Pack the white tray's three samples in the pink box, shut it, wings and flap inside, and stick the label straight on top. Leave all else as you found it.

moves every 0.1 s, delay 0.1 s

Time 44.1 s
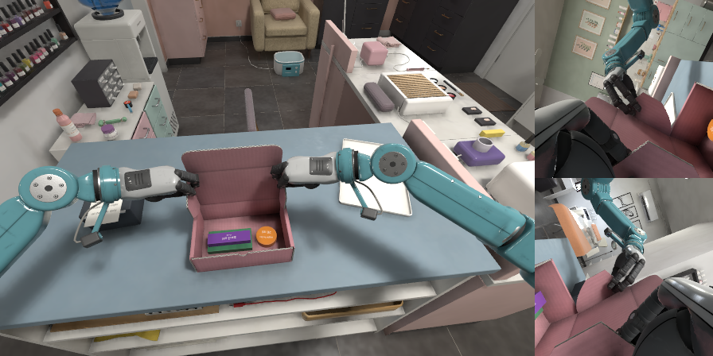C548 R505601334450576542414453482000t513526624i520540622m504542622e605584276 L459601329540576551412547498000t513472623i520458622m505455622e385588245

R500518477518498503500 L506517478518502502500
R501519478518497502500 L506519479518502503500t507471489
R501521480517497501500 L506522481517503503500
R500523482516497501500t509531489m502492496 L505524483516503503500
R500525484516496500500 L505525485516503503500
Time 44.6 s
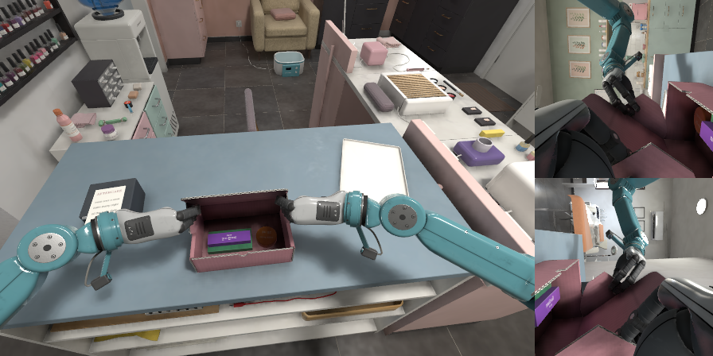C548 R507609324447557563415459466000t510527623i520540622m504543623e610589262 L461608319537558573410540514000t512471623i520458622m505455622e386593228

R500526487517496500500 L504527487516503504500t510472489m500504497
R499525489515496500500t512531488m502492494 L504526490514503503500
R499521492511497500500 L503522493511503503500
R499514495507498500500t513530489i498484490 L503516495507502502500t512473490i498516491m499505497
R499508497 L503509498503502501500
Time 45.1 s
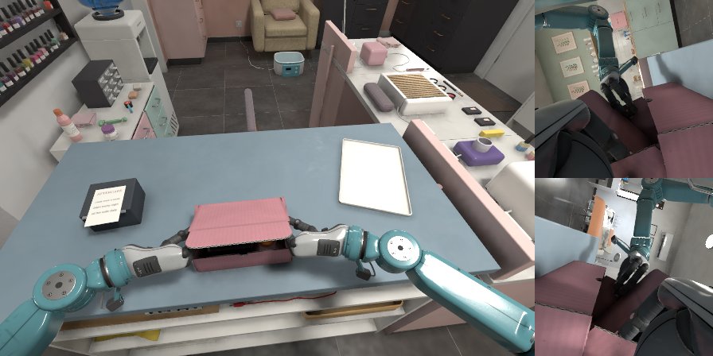C548 R508619319445538575416471454000t509528623i520541622m504543623e605598247 L461618313535539585408529525000t510470622i520457623m506454622e395600215

L503505499
R498503499 Lt513473490i498518489
Rt514530489e501498505
hold
hold
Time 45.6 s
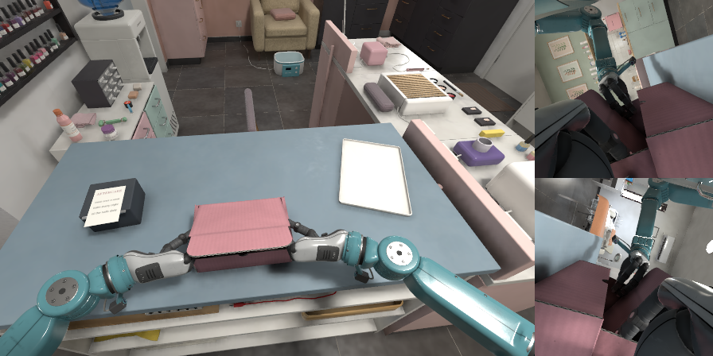C548 R508620318445535576416472453000t509528623i520541622m504543623e604600245 L461620313535536587407527526000t510470622i520457623m505454622e397601213

Rt513525493i498487493m502493496 Lt512478493i498514492m500504498
Rt505509498i499495497m501497498 Lt505491498i499505497m500502499
Rt500499500i500500499m500501500 Lt500501500i500499500m500499500
Ri499501500 Lt500501500m500499500
Rt501500500i498502500m499502500 Lt501501500i500499500m500498500
Rt501499500i500503500m500503500 Lt501501500i500498500m500497500
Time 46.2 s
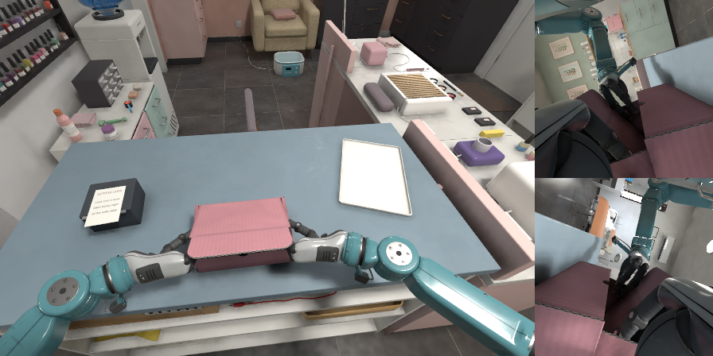C548 R508621318445536576417472453002t508525623i521542622m504544623e604599245 L461620312536536586408528526002t509472622i520456623m504453622e397601213

Rt502497500i500507501m500507501 Lt502504500i501493501m500493501
Rt505492500i500520502m499519502 Lt504510501i501480502m500483502
Rt507487501i500523503m500523502 Lt506516501i501475502m500479502
Rt507485501i500524502m500523501 Lt505514502i500480502m500484502
Rt503493501i500516501m501515501 Lt502506501i500486501m500487501
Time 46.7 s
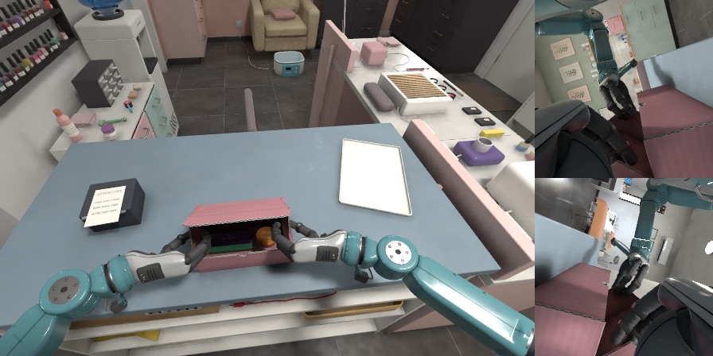C548 R507621318444536575417471452028t512517623i521560624m503561625e604599245 L462621312536537586408528527029t513482623i521438624m504437624e397601214

Rt500501500 Lt500498501
Rt499505500 Lt500495500i500496500
Rt500506500 Lt500494500
R500500499t500505500 L500500499
R502497494 L500498494t500498500
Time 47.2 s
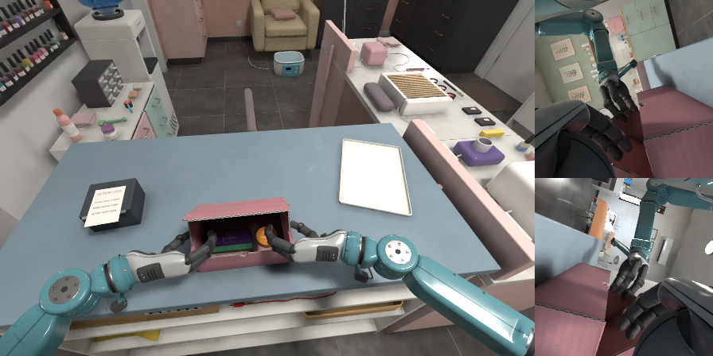C548 R507621318444536575417471452047t515514624i521576625m504576626e604599246 L462621312537537586408528527045t515485624i521424625m504424625e397602214

R504494486 L500494486e492493490
R505489477 L500489477e488488482
R506487471 L501487470e488485476
R506487473 L501488472
R505490479 L501490479
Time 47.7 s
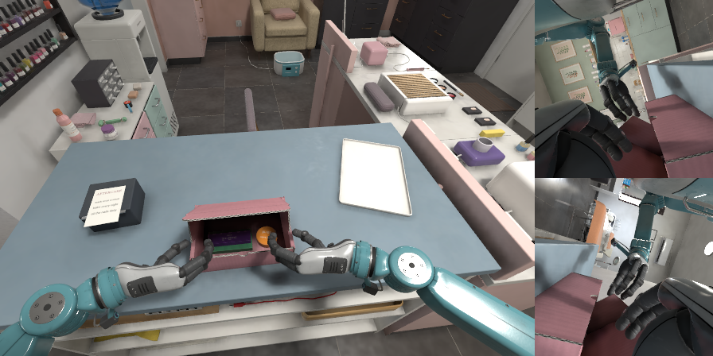C548 R509617309444536575417472452044t515517624i521576625m504576626e610595241 L462617304537537585408528527044t515483624i521424625m504424625e393597207

R502494489 L500495489
R500498496
L500500499
hold
hold
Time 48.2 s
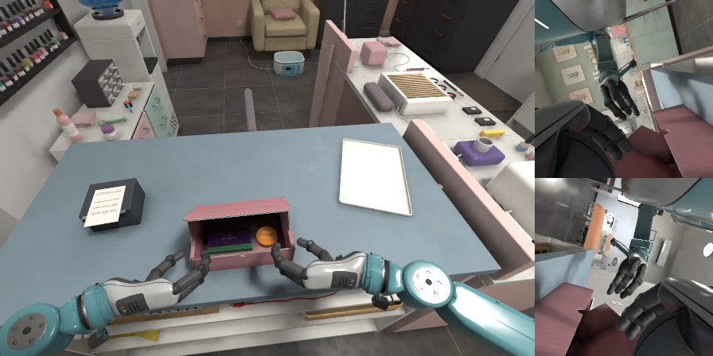C548 R510614303444536575417471452044t515517624i521576625m504576626e613592238 L462614298537537586408528527044t515483624i521424625m504424625e391594201

Le504502499
Le512508495
Le520512492
Le525515491
Rt500502500i500498500m500497499 L499500500t500502500i500497500m500498500e526514492
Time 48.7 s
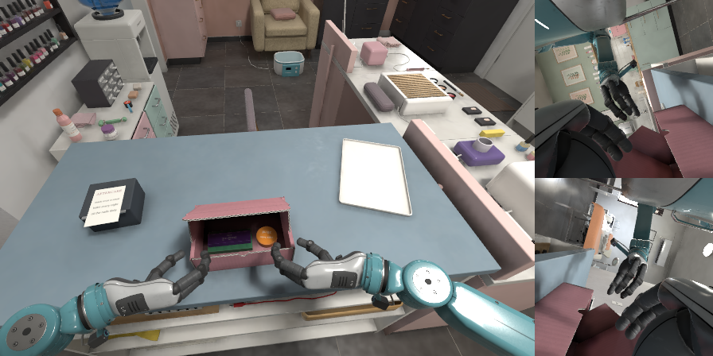C548 R510614304444536575417471452044t515517624i521576625m504576626e613592238 L462614298537536586408528528044t515483624i521424625m504424625e396597199

R504500500498500499500t500504500i500495500m500494499 L492499500496500500500t500508500i500492500m500492500e517508495
R510498500495500499500t500504500m500495500 L482498499492500499500t500513500i500487500m500487500e500498498
R516496499490500499500t500504500i500495500m500496500 L470496499486498497500i500489500m500488500
R520494499486500498500t500503500i500495500m500496500 L461493502481495496500t500507500m500493500
R522489500481500497500t500503500i500495500m500495500 L463488509476489494500
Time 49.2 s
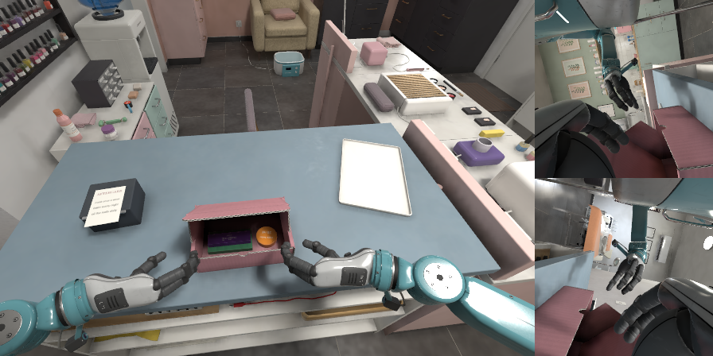C548 R515614303445544571417468455034t515521624i521570625m504570625e617588239 L453613297536548580408534521068t515495625i521411626m504411625e399598197

R522484500477499496500t500503500i500495500m500496500 L471486516474483492500
R517480499476499495500t500504500i500495500m500496500 L479485521473479492500
R511478499475499494500i500495500m500495500 L482484523473477491500
R506477499475499494500t500504500i500495500 L486484524473477491500e475482530
R504478499476500494500t500504500i500495500m500495500 L490486526473478491500
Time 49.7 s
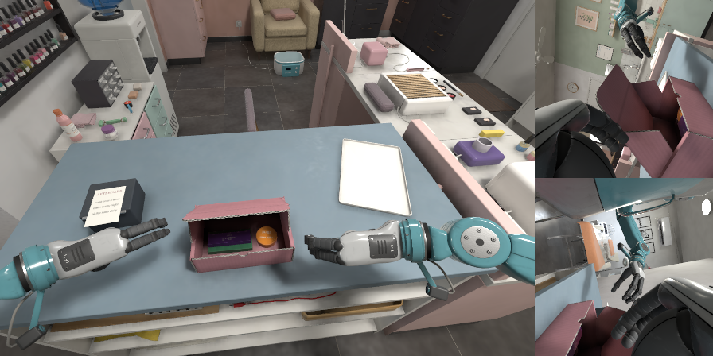C548 R524605302449573546414460469022t515526624i521562625m504563625e628567251 L439607306522577560415545472072t515497625i521410626m504410625e384588205

R500479498475500495500t500504500i500495500m500495500 L496487531473478490500
R496480499474500495500t500504500i500495500m500495500 L502489537471478489500
R489481499473500495500t500504500i500495500m500495500e486510529 L508490542469478489500
R482483499473499494500t500504500i500494500m500495500 L511490545469479489500
R478485499474499494500t500504500m500495500 L513490546469479489500
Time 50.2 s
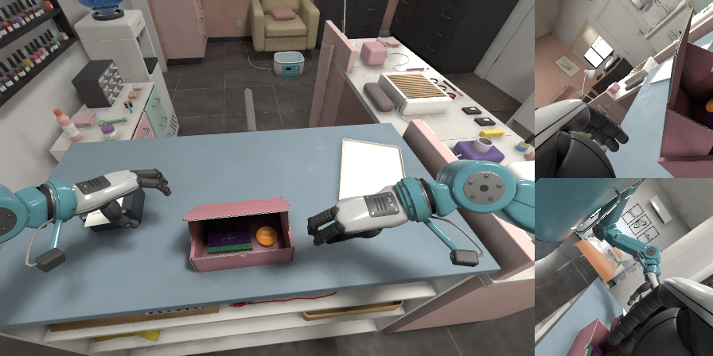C548 R522595299458590507410459487008t516532624i521554626m504555625e625565262 L439602323521596521443529423072t515497625i521410626m504410625e383589232

R477486498474500495500t499504500m500496500 L513491546469480489500
R476486497474500495500t499504500 L514493544470480489500
R476486498473500495500t500504500 L516495541470480489500
R475487498474500494500t500505500 L522500532470480490500
R475488498475500495500t500505500 L531508521470480490500
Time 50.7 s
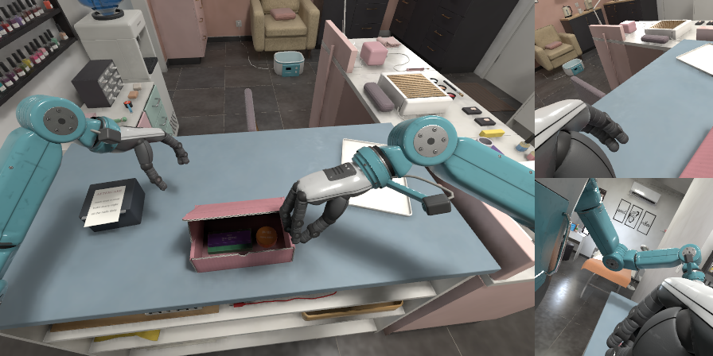C548 R510588297467587463406467505000t515538624i521551626m504551625e610572280 L447599343540589478477486404072t515497625i521410626m504410625e398585267

R474491497478500496500t500505500 L540516509470479490500
R471494498481500496500t501504498i500496498m500498499 L546521501470479490500
R470498499487500497500t502515494i499489495m500495497 L547523497471480490500
R471501499492501498500t501506498i500494498m500498499 L546523496472481490500
R477503499t501502499i500497499e483501509 L538519496477484492500e520501506
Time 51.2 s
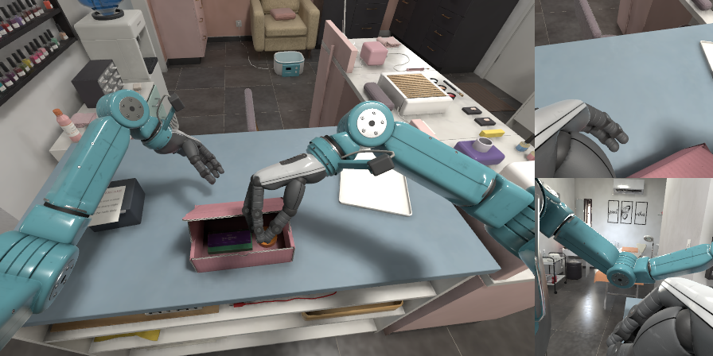C548 R496584295474573436404477514000t515542624i521550625m504549624e594575292 L470607346567560455503438421072t515497625i521410626m504410625e416584280

R484503500499500500500i500497499 L527513497483489494500e507497505
R490501501t500502499 L514507499491493497500e501496503
R495501500i500498499
L501500500
hold
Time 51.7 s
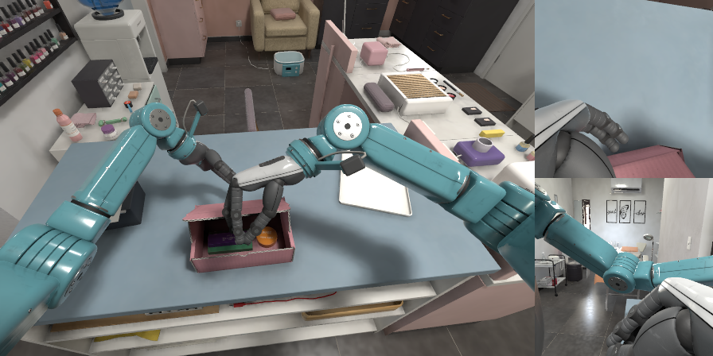C548 R490585295474571435404478514000t515540624i521550625m504549624e588576295 L481611345577545455508423437072t515497625i521410626m504410625e422584282

hold
hold
R500500501t501503499i499497499
R499501502 L501502498
R498503505 L502505496
R496505508 L503508493
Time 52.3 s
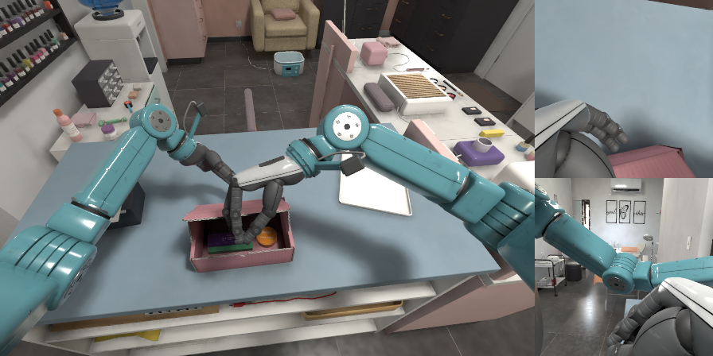C548 R489585295474571435404478514000t515541624i521551625m504549624e588576295 L481612344577545455508423437072t515497625i521410626m504410625e422584282

R494507510 L504509491
R495509509501501500500 L503509492
R497510506503501501500 L502507494
R499512502505500501500 L501504496
R500514499508500501500i500498499 L501503497
